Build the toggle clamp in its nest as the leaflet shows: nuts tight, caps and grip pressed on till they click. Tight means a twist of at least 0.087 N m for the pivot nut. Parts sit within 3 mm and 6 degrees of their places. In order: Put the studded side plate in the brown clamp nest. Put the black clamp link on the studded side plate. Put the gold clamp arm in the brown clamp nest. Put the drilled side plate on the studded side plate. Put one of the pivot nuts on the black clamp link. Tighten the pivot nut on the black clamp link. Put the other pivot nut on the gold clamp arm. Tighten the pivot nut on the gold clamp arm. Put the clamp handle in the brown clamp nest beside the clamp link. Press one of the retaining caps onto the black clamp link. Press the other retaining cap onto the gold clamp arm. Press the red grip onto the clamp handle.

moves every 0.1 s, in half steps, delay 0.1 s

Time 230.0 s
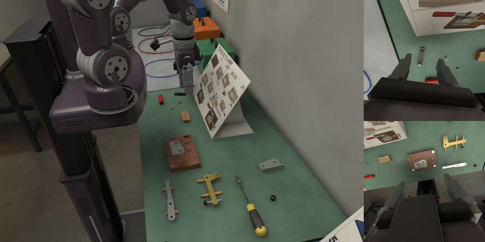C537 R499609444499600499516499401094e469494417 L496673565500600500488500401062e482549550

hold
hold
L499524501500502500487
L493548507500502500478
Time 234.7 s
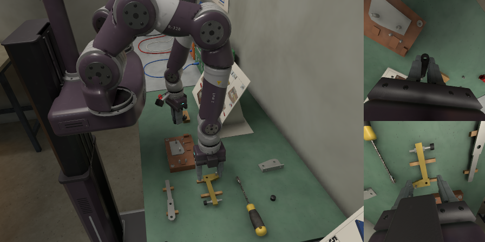C537 R515676403500600500401500483060e514548403 L489673475500600502456499590019e499547467

Re429506497 L493514422496534501500
Re431506496 L497516441
Re431506496 L497514460497504500500
Re431506496 L496506482
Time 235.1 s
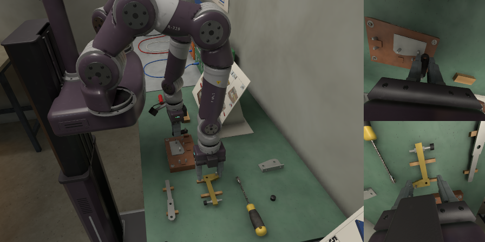C537 R515676403500600500402500483060e514548403 L488676460500600500475500597019e494549455

Re431506496
Re431506496 L499498501500500500500
Re431506496
Re429506497
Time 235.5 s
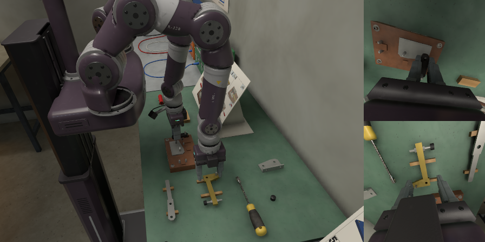C537 R515676403500600500402500483060e514548403 L487677458500600500475500597019e494549454

Re429506497
Re429506497
Re429504497 L500500503
R497496503
Re429504497
Re429506497
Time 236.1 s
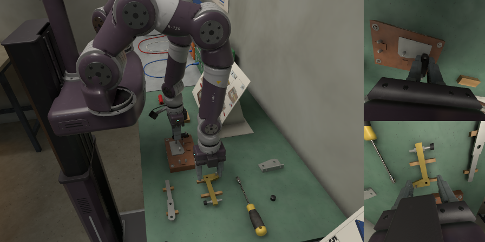C537 R515675403500600500401500483060e514548403 L488677458500600500475500597019e494550454

Re429506497
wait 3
L500498500
L504500496
L504502496
L501504499
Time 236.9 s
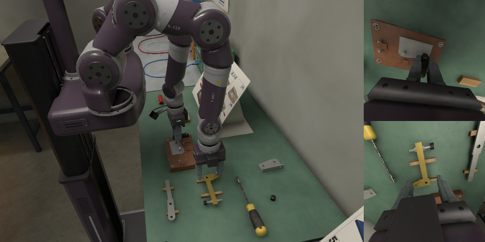C537 R515675403500600500402500483060e514548403 L489677458500600500475500597019e494550454

L500506500
L499508501
L499510501
L499510501
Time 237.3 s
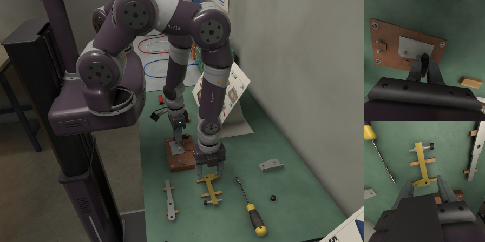C537 R515675403500600500402500483060e514548403 L489679458500600500475500597019e495552454

L499510501
L499508501
L499508501
L497510503
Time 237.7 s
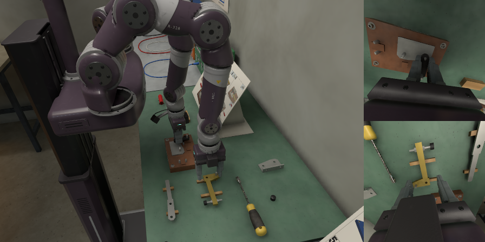C537 R515675403500600500402500483060e514548403 L489682458500600500475500597019e495554454

L497510503
L499508501
L497506500
L497502500
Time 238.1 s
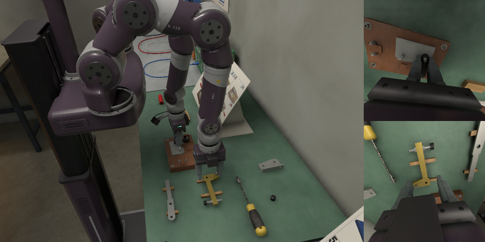C537 R515675403500600500402500483060e514548403 L489684458500600500475500597019e495556454

hold
hold
R497516500500500500489 L499500501500500500510
R497532497500500500480 L499496501
R497536497 L499478501
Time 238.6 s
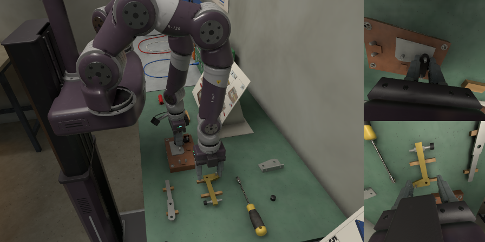C537 R515679403500600501402500483040e515551403 L489684458500600501475500597029e495556454

R499530499499500499500 L496458501
R497526500 L497452500
R496522501 L499454501
R499518501 L499472501
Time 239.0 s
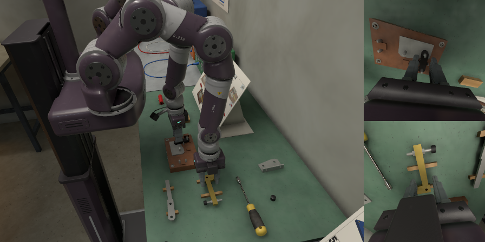C537 R515685403500600500402500483040e516557403 L489676458500600500475500597029e494547455

R499512501
R499508501
R499506501
R499504501
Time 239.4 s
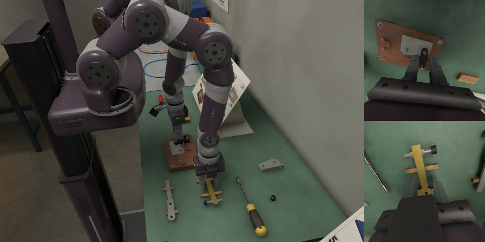C537 R515688403500600500402500483040e516560403 L489673458500600500475500597029e493546455

R497502500
hold
hold
R499498501500500500460
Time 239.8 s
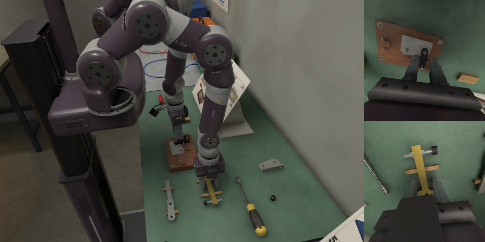C537 R515688403500600500402500483040e516561403 L489673458500600500475500597029e493546455

hold
hold
hold
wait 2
R497468503 L496494535
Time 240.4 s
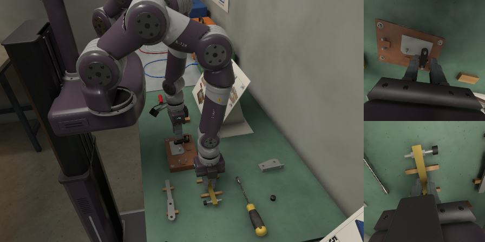C537 R515688403500600500402500483015e517561403 L489673458500600500475500597029e493546455

R494438506 L496490569
R484424524 L493488595
R470428544 L490488609500498500500
R453454566 L490486615
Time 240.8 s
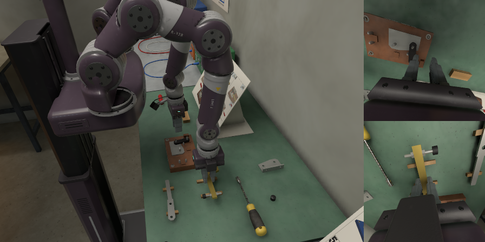C537 R513676405500600500401500483015e513547408 L489672472500600500475500597029e500545473

R443482582 L491486613
R438496588 L491486613
R439498586 L491488613
R445504578503502500500 L491486613
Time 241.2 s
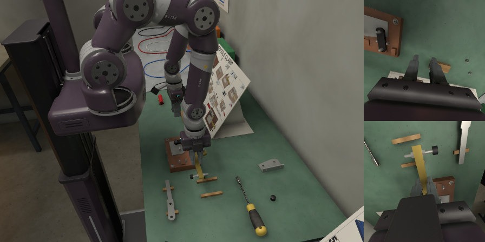C537 R502673422500600499401500483015e505545427 L487669496500600499474501597029e502543502

R450510566 L491486613
R460512554 L493486612
R472512540 L494486610
R484508521 L494486610
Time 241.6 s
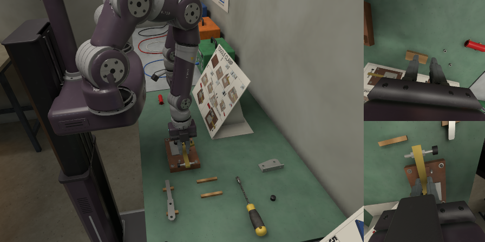C537 R492675435501600499401500484015e497548441 L486666520500600499474501597029e492539527

L496486612
L496486609501500501500
L494486610
L493486612
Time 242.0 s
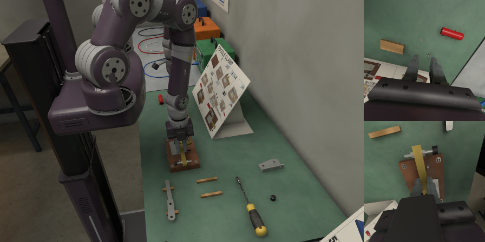C537 R491676436500600500401500484015e497549441 L485664544500600499474501597029e481536543

L496486609
L497488599
L496490589
L494494571
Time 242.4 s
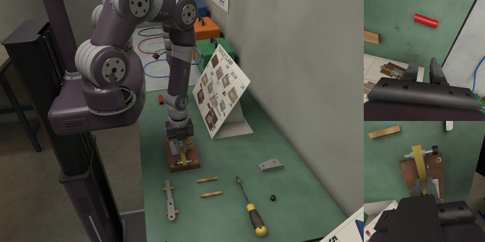C537 R491676437500600500401500484015e497549441 L485662566500600499474501597029e473537552

L496496555
L497498528
hold
L499496499
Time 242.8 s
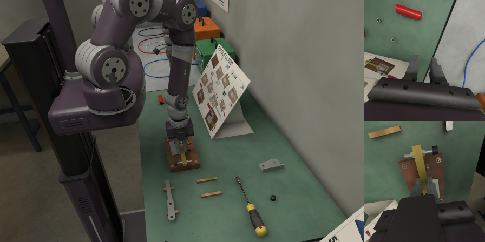C537 R491676437500600500401500484015e497549441 L484661576500600499474500597029e471538554

hold
L497498497
hold
hold
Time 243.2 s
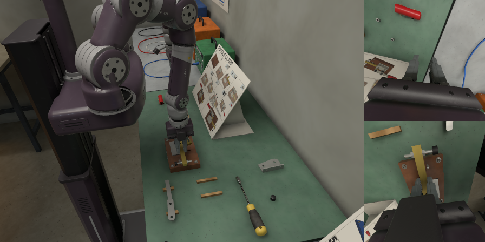C537 R491676437500600500401500484015e497549441 L484661576500600500474500597029e471538554

R499498496
hold
hold
hold
R497500500
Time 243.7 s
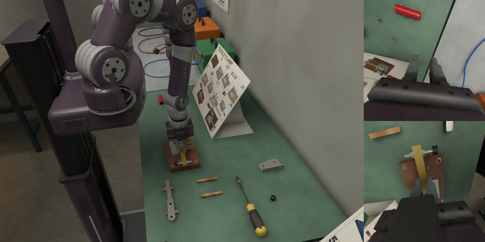C537 R491676436500600500401500484015e497549441 L484661576500600500474500597029e471538554

R496504499501498501500
R496506499
R496508499
R499510499
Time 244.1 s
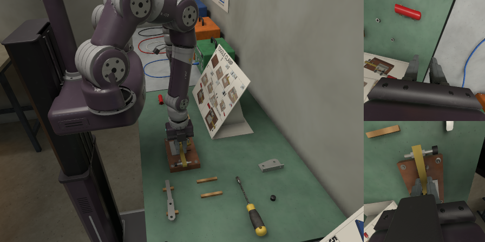C537 R491678436499600500401499483015e497550441 L484661576500600500474500597029e471538554

R499508499
R497508497
R497508497
R499508499
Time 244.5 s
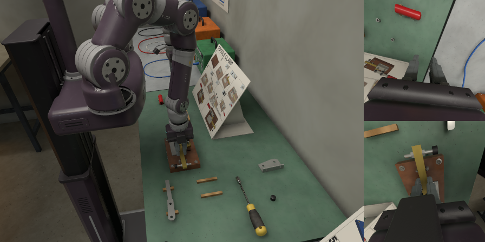C537 R491680436500600500401500483015e498553442 L484661576500600500474500597029e471538554

R500508497
R500510497
R499510499
R499508499
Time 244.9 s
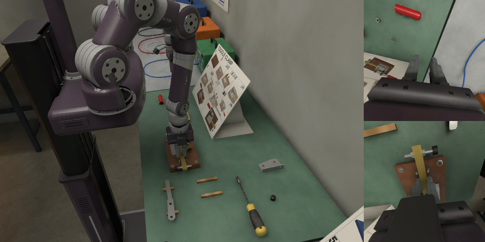C537 R491683436500600500401500483015e498555442 L484661576500600500474500597029e471538554

R497508497
R497506497
hold
hold
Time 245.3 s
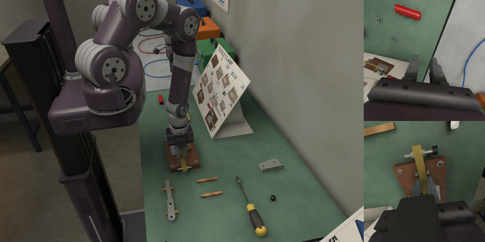C537 R491684436500600500401500483015e498557442 L484661576500600500474500597029e471538554

R499498499
hold
hold
hold
R499500499500500500510
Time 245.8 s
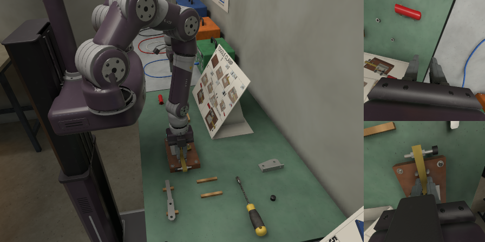C537 R491684436500600500401500483015e498557442 L484661576500600500474500597029e471538554

hold
hold
R499498496
R499488496
R500460497
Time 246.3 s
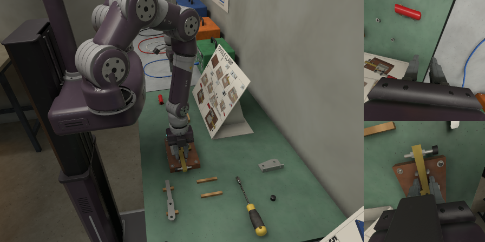C537 R491684436499600500401499483025e498556442 L484661576500600500474500597029e471538554

R516444496501492499503
R551454489500472500500
R583472482500454500500
R600486479499446499500
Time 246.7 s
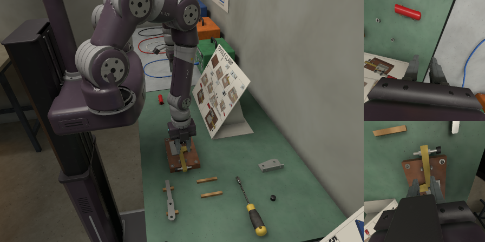C537 R498674435500600500405500470028e502546435 L484661576500600500474500597029e471538554

R603494479499444499504e545496458
R602498480499444499500e555502465 Le500500500
R591498480499450499500
R567498485499464499500
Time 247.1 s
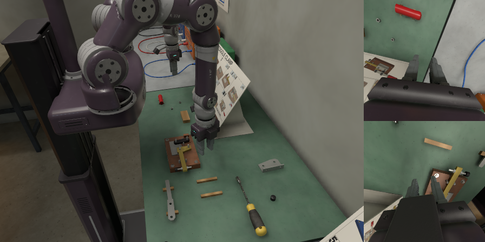C537 R519674431500600500423500436032e513546427 L484661576499600500474500597029e471538554

R547496490500476500500
R535498493500482500500
R531498494501484499503
R530498493501484499500
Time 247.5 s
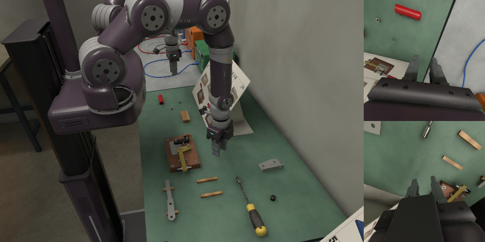C537 R528674430500600500436499423034e517547425 L484661576500600500474500597029e471538554

R528498489500484500500
R534500489500480500500
R561498487500466500500
R588498483500452500504
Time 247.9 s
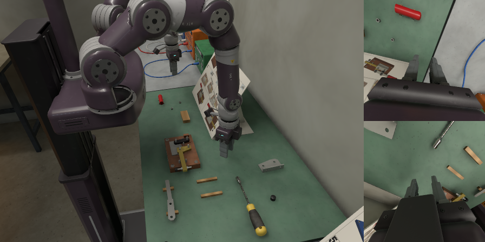C537 R538674428499600500452500412035e520549422 L484661576500600500474500597029e471538554

R600498479499444499500
R602498478500444497503
R600496479500444497500
R599496480499446499500
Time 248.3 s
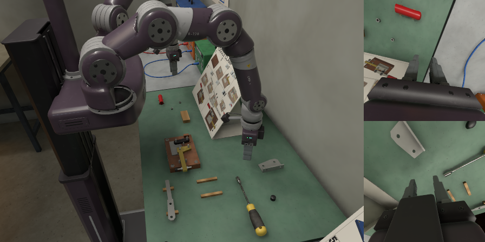C537 R557674425499600500485500401042e525556416 L484661576500600500474500597029e471538554

R589500482499450499500
R572506485500458497500e521550487
R544520490501474499500e518546493 Le503502500
R517530494
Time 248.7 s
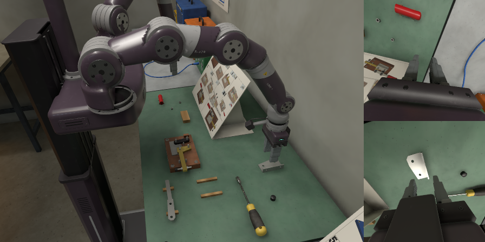C537 R575676421499600500520501402042e529566413 L484661576500600500474500597029e471538554

R503522497
hold
hold
hold
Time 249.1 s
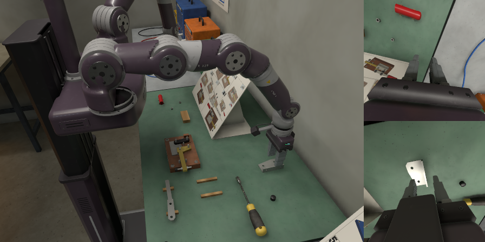C537 R576679421499600500521501402042e529570413 L484661576500600500474500597029e471538554

R500514497499500499490
R500526497499498499482
R499530499
R499524499
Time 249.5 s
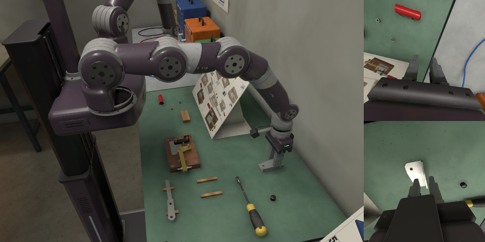C537 R576682421500600500522500402024e528575413 L484661576500600500474500597029e471538554

R499524496
R499526496
R499522499
R499514499
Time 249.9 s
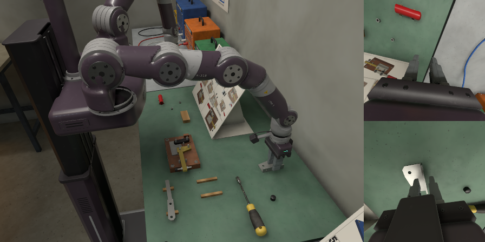C537 R576689421500600500522500402024e528581413 L484661576500600500474500597029e471538554

R499508499
R497506497
R499504499
R499502499
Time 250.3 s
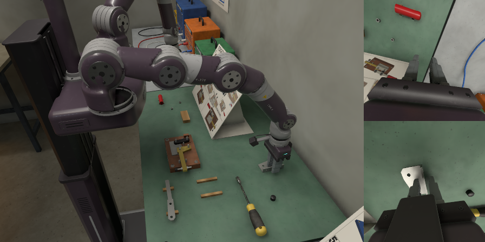C537 R576690421500600500522500402024e527583413 L484661576500600500474500597029e471538554

hold
hold
R497498497501500499476
hold
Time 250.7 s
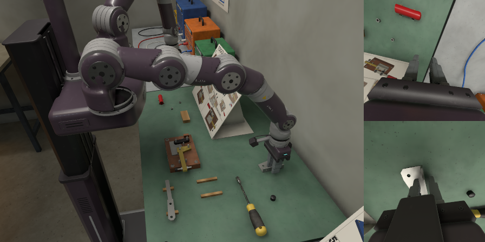C537 R576691421500600500522500402006e527583413 L484661576500600500474500597029e471538554

hold
hold
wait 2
R499472499
R499446499
